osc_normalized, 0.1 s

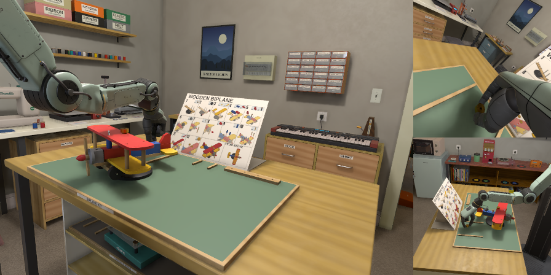R 569 -489 56, 0 0 -100, 85 -53 0, 9, tips 19 35 148, 21 76 150, 8 52 78, -14 50 69. Base. Camera -495 -254 332, 89 -40 -22, -40 -91 5

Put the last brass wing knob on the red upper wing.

[-0.067, 0.052, 0.091, -0.001, -0.001, 0.007, 1.00, 0.000, 0.000, 0.000, 0.000, 0.000, 0.000, 0.000, 0.000, 0.000, 0.000, 0.000, 0.000, 0.000, 0.000, 0.000]
